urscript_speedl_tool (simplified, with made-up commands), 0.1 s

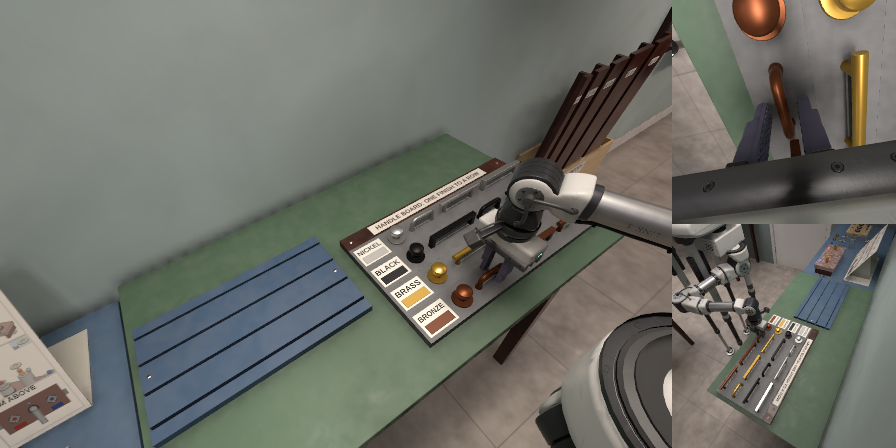R 274 560 394, -2 100 2, -54 -2 84, 27. Base. Camera 613, -6 71 70, 100 8 0

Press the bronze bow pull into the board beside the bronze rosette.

speedl(in_tool([0.001, -0.003, -0.096, 0.00, 0.00, 0.00]), a=5)
rq_move(193)
set_base([0.000, 0.000, 0.00])
